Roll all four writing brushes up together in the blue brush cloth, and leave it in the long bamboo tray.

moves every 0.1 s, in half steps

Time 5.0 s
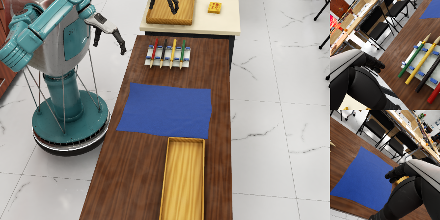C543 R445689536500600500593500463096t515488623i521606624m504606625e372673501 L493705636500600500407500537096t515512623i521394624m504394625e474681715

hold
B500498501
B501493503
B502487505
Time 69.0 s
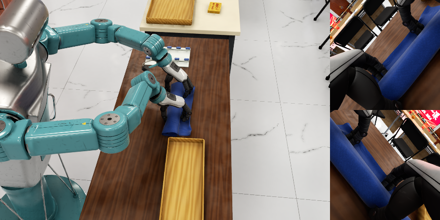C543 R505744497501600501599499513050t515514624i521577625m504581625e461685423 L509744534500600500405501533057t515491624i521419625m504421625e429704588

Rt500504500i500495500m500495500 L500510502t500495500i500505500m500504500
Rt500504500m500495500 Lt500495500i500505500m500504500
Rt500505500i500495500 Lt500495500i500505500m500504500
Ri500495500m500496500 Lt500495500i500505500m500504500
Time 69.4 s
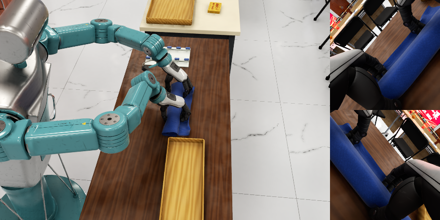C543 R505744497501600501599499513045t515515625i521575626m504575625e461685423 L509744534501600500405501533049t515488624i522423625m504426625e429704588

Ri500494500m500496501 Lt500495500i499505500m500504500
Rt500506500i500499500m500496501 Lt500495500i499505500m500504500
Rt500501500m500495500 Lt501495500i499505500m500504500
Rm500494500 L499508504t501494500i500506500m500504500
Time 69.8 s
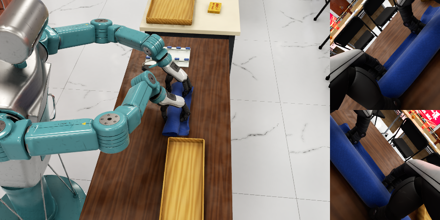C543 R505744497501600501599499513044t515515625i521574626m504573626e461685423 L509744534501600499405501533043t514486624i521426626m504430625e429704588

Rt500503499i500497499m500499499 Li500506500m500504500
R498508500t501516498i500489498m500496499 L499510504t500494500i500507500m500505500
Rt502529493i499482495m500492497 Lt500499500i500502500m500505500
Rt503536490i499477494m500490497 Li500501499m500506500
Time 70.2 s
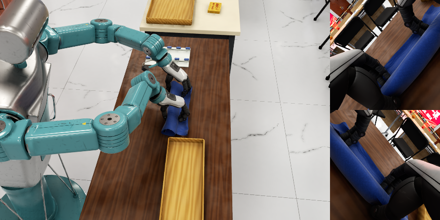C543 R505744497501600501599499513029t515524624i521568625m504568624e461685423 L509744534501600499405501533036t515483625i522429626m504434625e429704588

Rt503529490i499480494m500490497 Lt501490498i499509498m500503499
R498508500 L500510502t501477495i499517495m500505497
Rt501526491i500479494m501492498 Lt503466490i499523493m500508496
Rm501491498 Lt503469490i499520493m500508497
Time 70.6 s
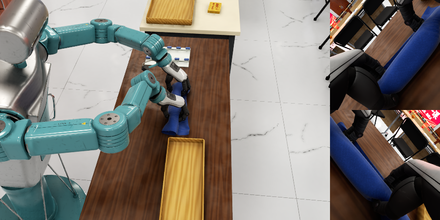C543 R505743497501600501599499512022t518529622i521567625m504565624e461685423 L508744534500600500405500532026t516477624i521435624m504439624e429704588

Rt500520494i499482495m501492498 Li499520493m500508497
Rt499517496i499486496m500494499 Lt502470490i499520493
Rt499512497i499488497m500497499 Lt502469489i500520493m500509497
R500514498t498507499i500492498m500498500 Li500521493m501509497
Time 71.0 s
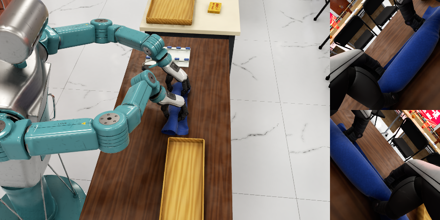C543 R505743497501600501599499512021t518528623i521566625m504563624e461684423 L509744534500600500405500532023t517476624i521437624m504439624e429704588

R500514498t498503500i500494499m500499500 Lt502468489m501510497
Lt502467489i498521493
Li498521492m500509497
Rm500499500 Lt501465488i498522492m500510497
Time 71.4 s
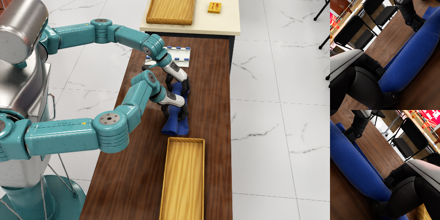C543 R505743497501600501599499512023t517527624i521566625m504563624e461684423 L509744534500600500405500532022t517477624i520438625m504441624e429704588

Rt499505499 Li500522492
Lt501464487m501510496
Li501523491m501511496
Lt501463487
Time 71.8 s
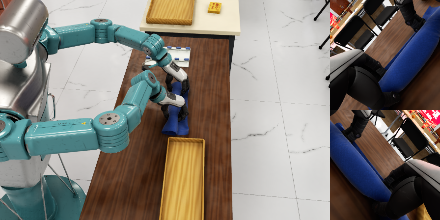C543 R505743497501600501599499512023t516527624i521566625m504563625e461684423 L509744535500600500405500532022t519478625i523439625m505443624e429704588

hold
Lt499461486m500510496
Li494522491
hold
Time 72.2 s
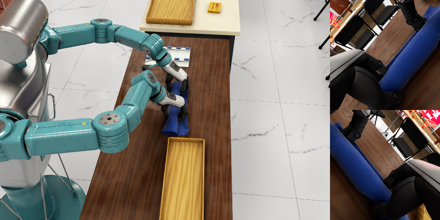C543 R505743497500600501599499512024t516525624i521566625m504563625e461685423 L509744535500600500405500531021t522479625i526441625m505445624e429704588

Lt498460486
Lt498460486
Lm500508496
Rt500507499i500495499
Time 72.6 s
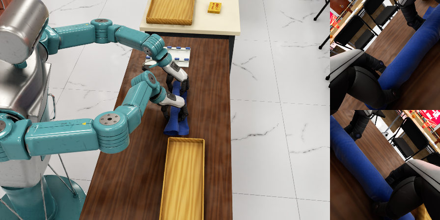C543 R505744497500600501599499512022t516526624i521563625m504562624e461685423 L509744534500600500405500532012t521472624i528444625m505447624e429704588

Rt500508499m500499500 Lm500508496
Rt500509499i500494499
Rt500510498i500493499m500498500 Lt498466487i492520492
Rt500512497i499492498m500497499
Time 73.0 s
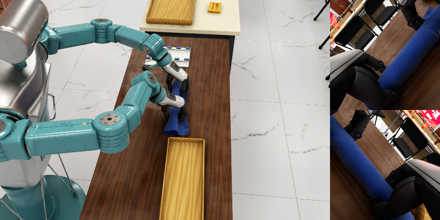C543 R505744497501600501599499512020t516527624i521563625m504561625e461685423 L509744534500600500405500532012t521472624i528443625m504447624e429704588

Rt500513496i499490497m500496499 Lm501509496
Rt500515496 Li493522491
Ri500490497m500496499 Lt499466487i493522490
Rt501515496i500489497 Li495523489m501511495
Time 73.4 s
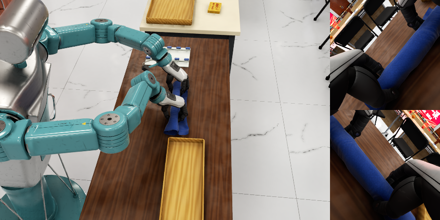C543 R505744497501600501599499512017t516529624i521562625m504560624e461685423 L509744534500600499405501532011t520470624i521443626m503446625e429704588

Rt501516496
Rt501517495i499488496m500495498
Rt501519494i499487496 Lt499467486i499524489
Rt501520494i499486496m500494498
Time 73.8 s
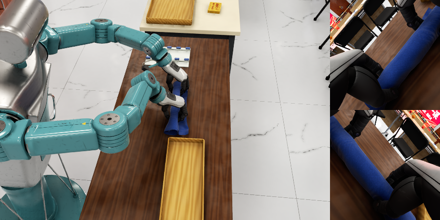C543 R505744497501600501599499513016t516530624i521561625m504559624e461685423 L509744534500600500405501533011t520470624i520443626m503446625e429704588

Rt501520493i500486495
Rt501521493i500485495m500494498
Rt502522492i500484494
Rt502523492i499483494m500494498
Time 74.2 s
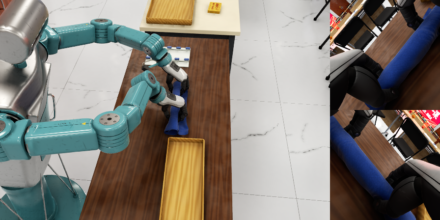C543 R505744497501600501599499512014t516531624i522561625m504558624e461685423 L509744534500600500406501533011t520470624i520443626m503446625e429704588

Rt502524492m501493498
Rt501524491i499482493m501493497
Rt501525491i499481493m501493497
Rt501527490i499481493m500493497
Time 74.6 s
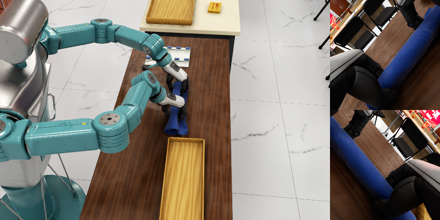C543 R505744497501600501599499512012t517532624i522560625m505557624e461685423 L509744534500600500405501533010t520469624i520443626m503446625e429704588

Rt501528489i498480492m500492497
Rt502529488i498479492
Rt502531487i498479491m500491497
Ri499478491
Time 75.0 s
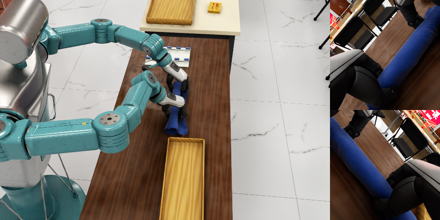C543 R505744497501600501599499512011t517532624i520559625m504556624e461685423 L509744534500600500405501533009t520469624i520443626m503447625e429704588

Rt502532487 Lt499468487
Rt502532486i500478491m501491496
hold
Rm501491496 Lm502511495
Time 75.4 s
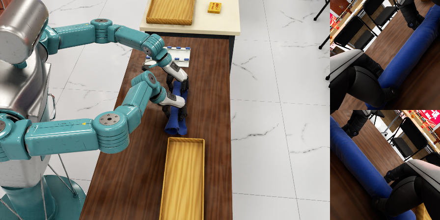C543 R505744497501600501599499512010t520530624i528557625m505554623e461685423 L509744534500600500405500533009t520469624i520444626m503447625e429704588

Rt500534486
hold
hold
Rt499535485
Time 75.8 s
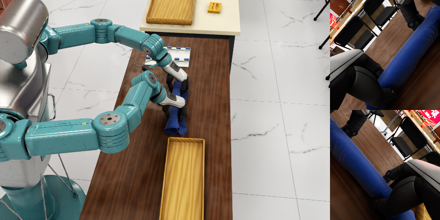C543 R505744497501600501599499511011t520529625i529557625m505553623e461685423 L509744534500600500405500532009t520469624i520444625m504447625e429704588

Rm499492497 Lt499467486
hold
Rm500493497 L500510502
hold
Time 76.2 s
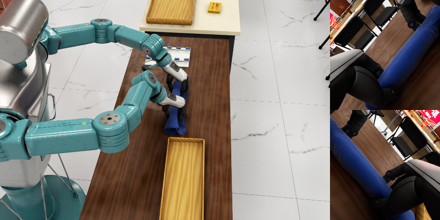C543 R505744497501600501599499511010t520529625i529557625m504552623e461685424 L509744534501600500405501532009t520469624i520444625m504447625e429704588

Rt500536485m501493497
hold
hold
hold
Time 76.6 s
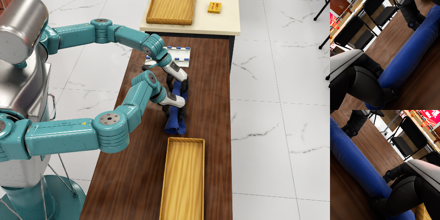C543 R505744497500600500599500511010t520529625i529557625m504552623e461685424 L509744534500600500405500532009t520469624i520444625m504447625e429704588

hold
hold
hold
hold
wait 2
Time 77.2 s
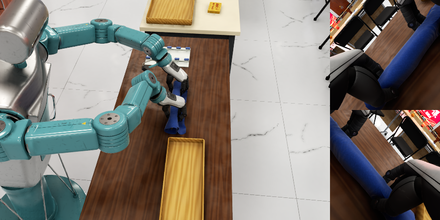C543 R505744497500600500599500511010t520529625i529557625m504552623e461685424 L509744534500600500405500532009t520469624i520444625m504447625e429704588

hold
hold
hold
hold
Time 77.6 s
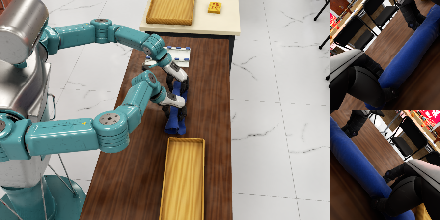C543 R505744497500600500599500511010t520529625i529557625m504552623e461685424 L509744534500600500405500532009t520469624i520444625m504447625e429704588

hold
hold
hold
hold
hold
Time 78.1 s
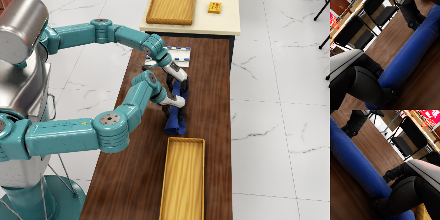C543 R505744497500600500599500511010t520529625i529557625m504552623e461685424 L509744534500600500405500532009t520469624i520444625m504447625e429704588

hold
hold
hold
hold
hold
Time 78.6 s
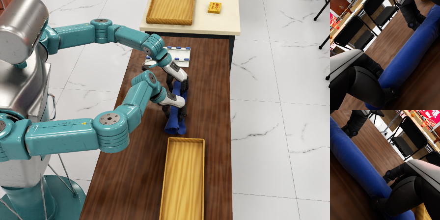C543 R505744497500600500599500511010t520529625i529557625m504552623e461685424 L509744534500600500405500532009t520469624i520444625m504447625e429704588

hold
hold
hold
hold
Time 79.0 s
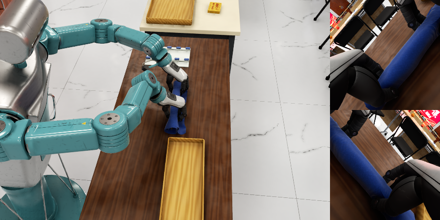C543 R505744497500600500599500511010t520529625i529557625m504552623e461685424 L509744534500600500405500532009t520469624i520444625m504447625e429704588

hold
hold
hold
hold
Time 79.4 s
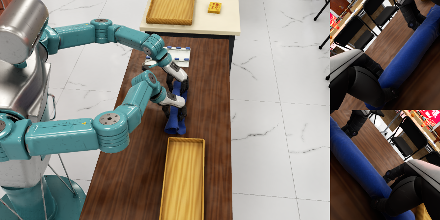C543 R505744497500600500599500511010t520529625i529557625m504552623e461685424 L509744534500600500405500532009t520469624i520444625m504447625e429704588

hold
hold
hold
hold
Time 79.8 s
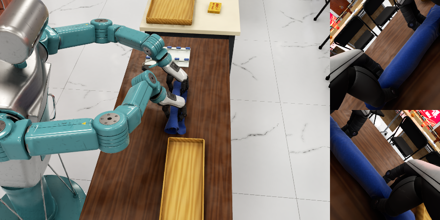C543 R505744497500600500599500511010t520529625i529557625m504552623e461685424 L509744534500600500405500532009t520469624i520444625m504447625e429704588

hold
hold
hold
R498490501 L500490502
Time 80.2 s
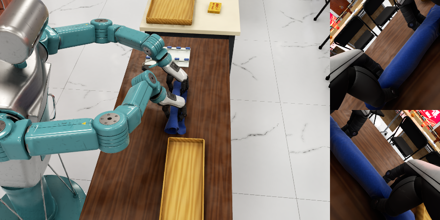C543 R505744497500600500599500511010t520529625i529557625m504552623e461685424 L509744534500600500405500532009t520470624i520444625m504447625e429704588

R498468501 L500468502
R498440501 L502438500
R498422501 L502422500
R498418500 L502418500m501511494
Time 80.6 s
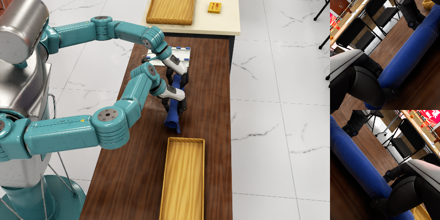C543 R505733497500600500599500511010t520529625i530557625m504552624e461679423 L508734535500600500405500532009t520469624i520444625m504447625e430700588

R499422498 L501418496
R498426483 L500422484
R499434463 L500430465t499466486
R496460433 L498456434e529472466
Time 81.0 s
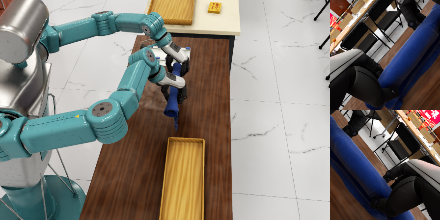C543 R505718493500600500599500511010t520529625i530557625m504552624e459671419 L508718531500600500405500533009t521470624i520444625m505447625e434693585

R495484410500496500500 L497480411500498500500
R494500398 L496498398
R495506396i490479491 L495506396
R495508396 L495508396
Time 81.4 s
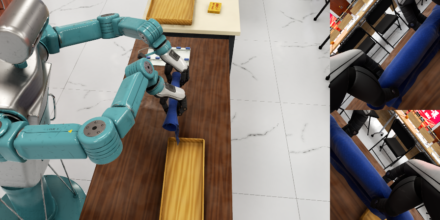C543 R504716474500600500599500512010t520530625i528557625m504552624e457670400 L507717511499600500405499532009t521469624i520444625m505447625e441691574

R495508396500496500500 L495506396
R495508394t500535485i496477490 L495506396500498498500t498469488i499521491m499510495e528492429
R495510394 L494508398t498467486i499523489m499511494e525490426
R497510394 L494508398m500512494e522494421
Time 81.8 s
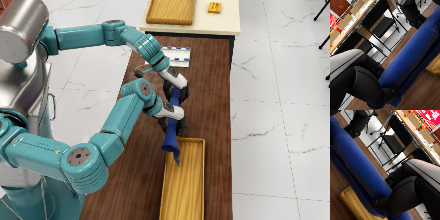C543 R503718455500600500599500514010t519531625i522558626m504554624e450673381 L506718492500600501405499531009t521469624i522443626m504447625e448689558

R497510394t500532487i498478491 L494508398498500500500t498467486i496524489e519496416
R497508394t500531487i498478490 L495508396498498500500e513494413
R495508396500498500500t500533486i498477490m501490495 L495506396
R495508396 L492506397e502482410
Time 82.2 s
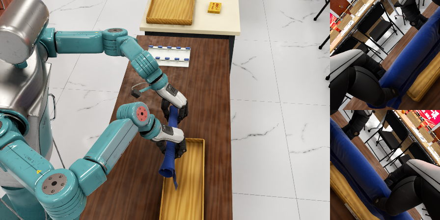C543 R502720431500600500599500514008t520533624i522558626m504555625e438677365 L505720468499600500405499530008t521469624i523444626m504448625e451688540

R495508402t499530488i497479491 L493508402e496466415
R497506421t500533485i497476489 L495506420e493462430
R499504446t499530487i497478490 L497504444e492470449
R500500473t499533485i495477489 L499502471e496484474
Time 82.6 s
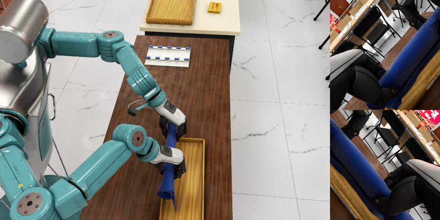C543 R501721414501600500599499515008t519533624i521558626m505555625e428679356 L504721451500600500405500530008t521469624i523444626m504448625e449682525

Ri498476489
hold
L500498502
hold
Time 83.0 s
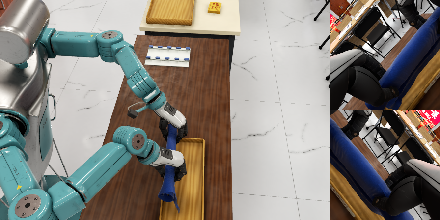C543 R501721413500600500599500515008t519534624i521557626m505555625e427680355 L504721450500600500405500530008t521469624i523444626m504448625e449681524

hold
R498500500
hold
R500500500
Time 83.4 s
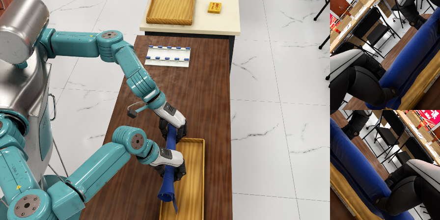C543 R501721413500600500599500515008t519534624i521557626m505555625e427680355 L504721450500600500405500530008t521469624i523444626m504448625e449681524

hold
hold
hold
hold
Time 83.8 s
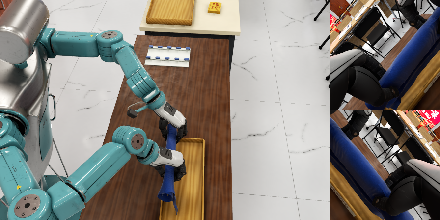C543 R501721413500600500599500515008t519534624i521557626m505555625e427680355 L504721450500600500405500530008t521469624i523444626m504448625e449681524

hold
hold
hold
hold
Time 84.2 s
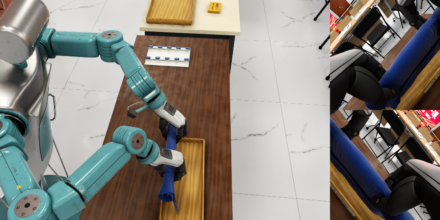C543 R501721413500600500599500515008t519534624i521557626m505555625e427680355 L504721450500600500405500530008t521469624i523444626m504448625e449681524

hold
hold
hold
hold
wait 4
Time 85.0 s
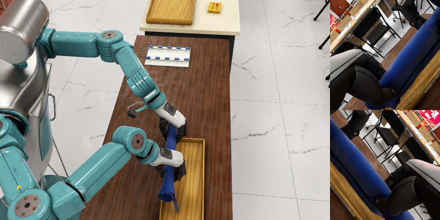C543 R501721413500600500599500515008t519534624i521557626m505555625e427680355 L504721450500600500405500530008t521469624i523444626m505449625e449681524

Lt499466486
hold
hold
Li497524489
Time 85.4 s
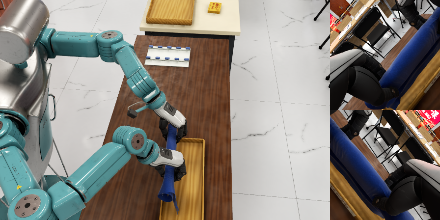C543 R501721413500600500599500515008t519534624i521557626m505555625e427680355 L504721450500600500405500530008t521469624i523444626m505449625e449681524

hold
Li497524489
hold
hold
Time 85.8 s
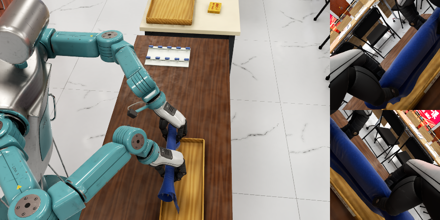C543 R501721413500600500599500515008t519534624i521557626m505555625e427680355 L504721450500600500405500530007t521468624i521444626m505449625e449681524

hold
hold
hold
R498502500 L500502500
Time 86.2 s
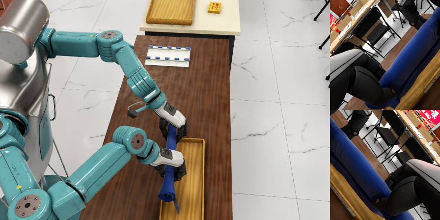C543 R501721413500600500599500515008t519534624i521557626m505555625e427680355 L504721450500600500405500530007t521468624i522444626m505449625e449681524

R500516498 L502516499e500500498
R503530497 L503530497e501506496
R509540496 L509538496
R513542497 L516542496
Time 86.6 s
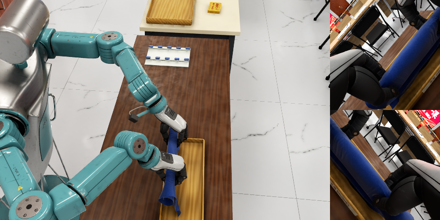C543 R502726412500600500599500515008t519534624i521557626m505555625e427681355 L505726450500600500405500530007t521469624i522444626m505449625e449683523

R521538497 L521538497t499466485
R525534498 L525534498
R527530498 L529530499
R528530497 L530532497
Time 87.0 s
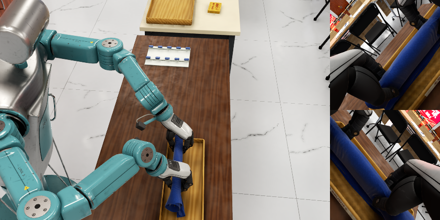C543 R507734412500600500599500514008t519534624i521557626m505555625e430684357 L510734449500600500405500530007t521469624i522444626m505449625e449687520

R527528498 L528528497
R523524498 L521524497
R515514499 L513514499
hold
